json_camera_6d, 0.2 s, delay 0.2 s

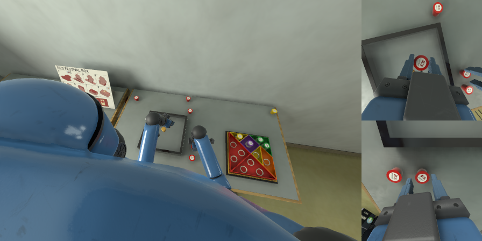R 92 170 814, 0 49 87, -2 -87 49, 50. L -75 9 823, 28 7 96, 83 48 -28, 39. Base. Camera 850, 0 -49 -87
{"right": {"position": [0.092, 0.170, 0.814], "rotation": [-1.000, 0.018, -0.012, -0.021, -0.873, 0.486], "gripper": 0.050}, "left": {"position": [-0.075, 0.009, 0.823], "rotation": [0.477, -0.875, -0.079, 0.833, 0.479, -0.277], "gripper": 0.039}, "base": [0.000, 0.000, 0.000]}

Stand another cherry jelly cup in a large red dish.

{"right": {"position": [0.092, 0.178, 0.832], "rotation": [-1.000, 0.023, -0.014, -0.027, -0.869, 0.493], "gripper": 0.047}, "left": {"position": [-0.075, 0.009, 0.823], "rotation": [0.477, -0.875, -0.079, 0.833, 0.479, -0.277], "gripper": 0.038}, "base": [0.000, 0.000, 0.000]}
